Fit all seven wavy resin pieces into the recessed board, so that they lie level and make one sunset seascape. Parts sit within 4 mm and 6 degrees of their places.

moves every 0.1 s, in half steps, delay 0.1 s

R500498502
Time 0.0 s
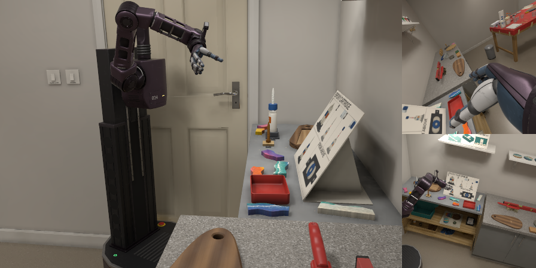C515 R507523583568546443431515429080t513490603i518589604m503590605r489590602l476588586e432479619

Rm500499500
Ri498500500m500484499r500491501l500498501
R501500504i496500500m500463488r500464495l502480506
Ri496500500m501454468r502447472l505455497
Ri497500500m502466464r502458456l506449473
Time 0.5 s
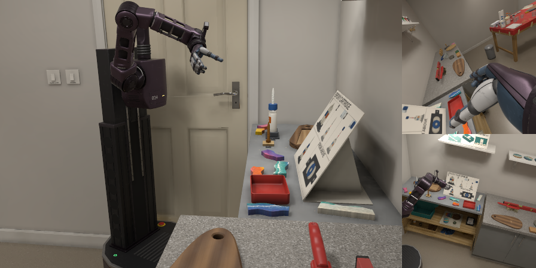C515 R507523583568546443431515429072t513490603i515589604m503560598r489564601l478574591e432479619

Rm501485474r502482464l503469461
Rm501496489l501491472
Rm500499494l500501487
Rr500500496l501501495
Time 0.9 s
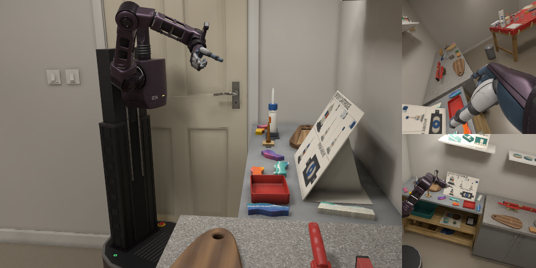C515 R507523583568546443431515429060t513489603i513589604m505536565r491533559l482533553e432479619

R501502504
R505518507506498501500r500500498
R511548516519494503500r500500499
R517578528532488507500e514520477
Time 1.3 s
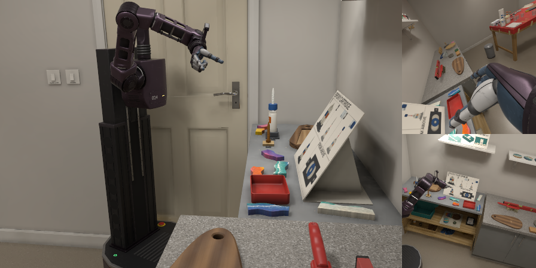C515 R508528584569550447432519429060t513489603i513589604m505536563r492533556l482533550e433481618

R522608543544486509500e522528472
R523632563556484509500e527540465
R519652586568484507500e529552457
R510660608578484507500e530564450
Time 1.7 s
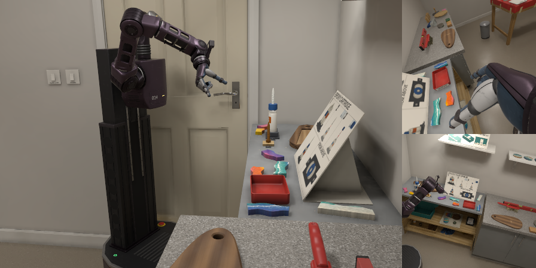C515 R512555597570568478438542434060t513489603i513589604m505536563r492533556l482533550e438489611

R500658632588488507500e529576446
R491644652598496506500e527588445
R483622665606506504500e521598444
R480596670610516504500e513608445
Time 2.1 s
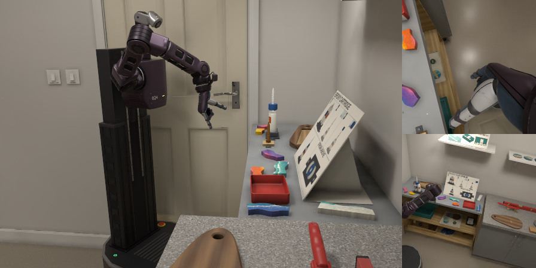C515 R512586629568568528437573474060t513489603i513589604m505536563r492533556l482533550e445506600

R481568662610528504500e505618448
R484542645609540506500e494626452
R492522617605552509500e483626460
R498514585598564514500e472628468
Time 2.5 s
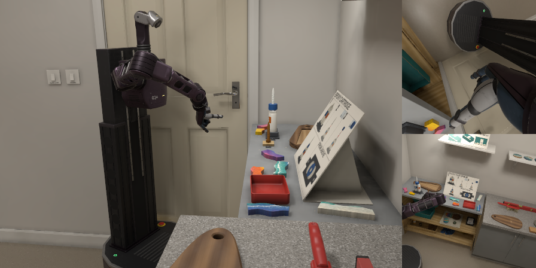C515 R509595660578539549439563548060t513489603i513589604m505536563r492533556l482533550e445530592

R504516550587572520500e461622474
R503528520576578528500
R499546494563580536500
R488562478554578542500e439604496
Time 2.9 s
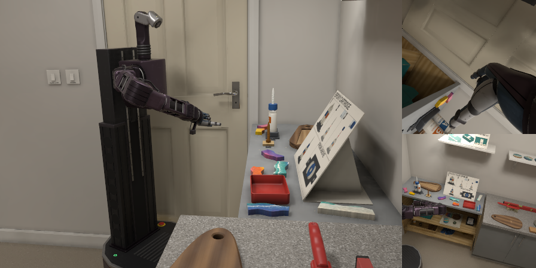C515 R511601664591535520474513596060t513489603i513589604m505536563r492533556l482533550e438553588

R473574470542574546500e436592503
R458586467531568552500e434582507
R444588469523560551500
R434586473517552552500e443552510
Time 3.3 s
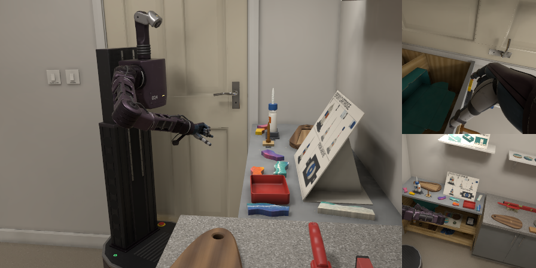C515 R502619656576564490524488596060t513489603i513589604m505536563r492533556l482533550e425570589

R430578480512544549500e449540511
R431566487509534543500e457530509
R438552492506526535500e465522508
R450538494503518528500e473516507
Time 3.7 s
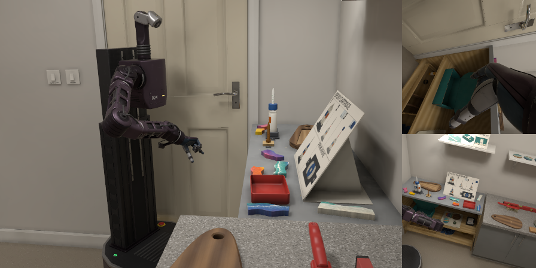C515 R487634652548585479551493586060t513489603i513589604m505536563r492533556l482533550e416577592

R465524498501512520500
R482512501
R494504501501502504500
hold
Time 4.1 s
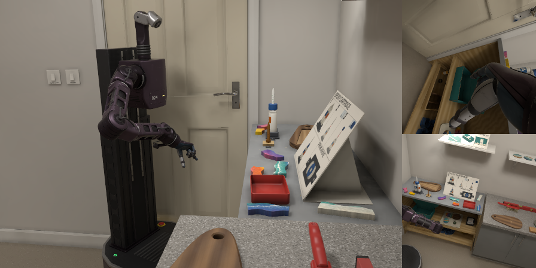C515 R481637652538590477557497582060t513489603i513589604m505536563r492533556l482533550e413578592

R502500502
hold
R502498502
R500492502e498492500
R500482502e498482500
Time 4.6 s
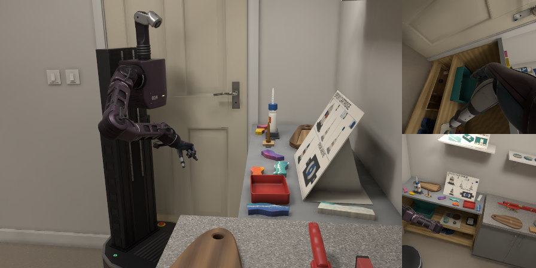C515 R482637652538590477557497582060t513489603i513589604m505536563r492533556l482533550e414578592

R500470502e498470500
R502460502e498462500
R500452502e500454498
R500446502e499450496
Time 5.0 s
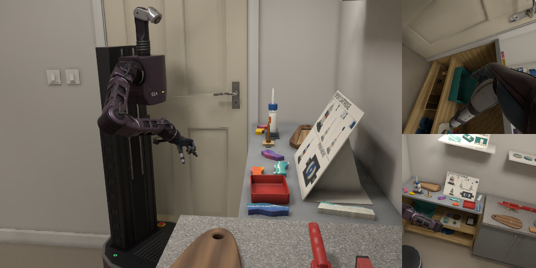C515 R482630652538590477557497582060t513489603i513589604m505536563r492533556l482533550e414570592

R500452500e500454498
R500456500e498458500
R500462502e498460500
R500460502e500458500
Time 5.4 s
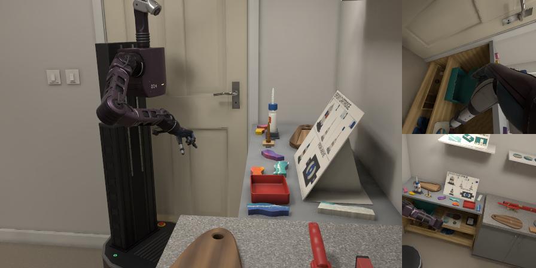C515 R482621652538590477557497582060t513489603i513589604m505536563r492533556l482533550e414563592

R500458502e500458500
R500458502e498458500
R500456502e498456500
R502456502e500456500
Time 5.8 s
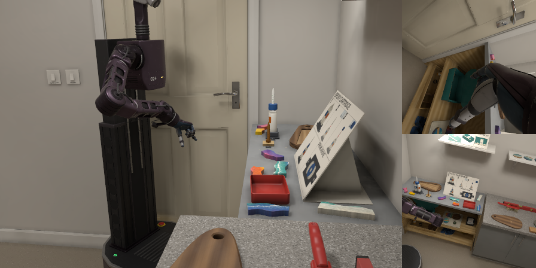C515 R482611652538590477557497582060t513489603i513589604m505536563r492533556l482533550e414552592

R502458502e500458500
R500458502e500458500
R500460502e498460500
R500460502e498460500
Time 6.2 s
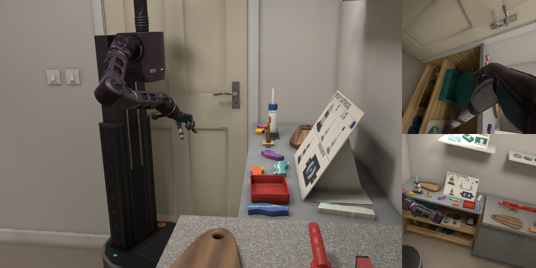C515 R482604652538590477557497582060t513489603i513589604m505536563r492533556l482533550e414545592

R500462502e498460500
R500458502e500458500
R500460502e500458500
R500458502e500458500
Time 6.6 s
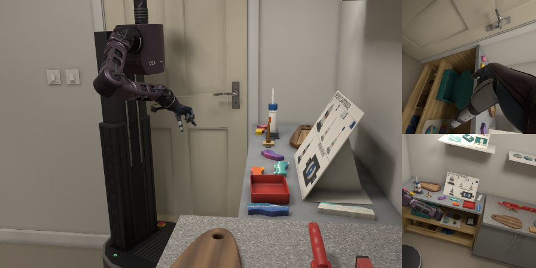C515 R482594652538590477557497582060t513489603i513589604m505536563r492533556l482533550e414534592

R500460502e498460500
R500466502e498462502
R500474502e498466502
R500484502e498478502
